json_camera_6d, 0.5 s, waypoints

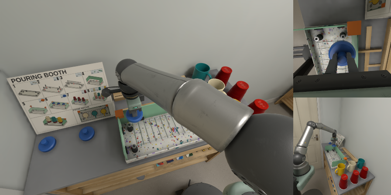R -55 60 602, 0 62 78, -27 -75 60, 23. Base. Camera 682, -1 -62 -78
{"arm": {"position": [-0.055, 0.060, 0.602], "rotation": [-0.962, 0.217, -0.168, -0.275, -0.751, 0.601], "gripper": 0.023}, "base": [0.000, 0.000, 0.000]}

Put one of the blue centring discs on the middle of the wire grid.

{"arm": {"position": [0.086, 0.088, 0.630], "rotation": [-0.962, 0.220, -0.164, -0.274, -0.751, 0.601], "gripper": 0.019}, "base": [0.000, 0.000, 0.000]}
